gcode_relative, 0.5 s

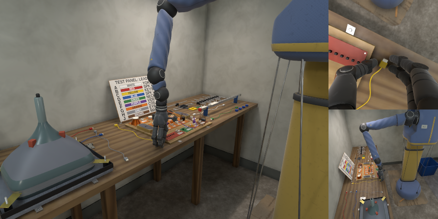R 343 -608 742, 1 0 -100, 86 50 1, 29, tips 0 -27 177, 15 26 178, -15 25 178. Base. Camera 960 195 1232, -59 -75 -29, -78 62 0

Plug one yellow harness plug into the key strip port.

G91 G1 X0.0 Y0.0 Z0.0 A0.0 B0.0 C0.0 S13.1
M100 (thumb) 0.0 8.6 0.0
M100 (index) 0.0 -8.8 0.0
M100 (middle) 0.0 -9.3 0.0
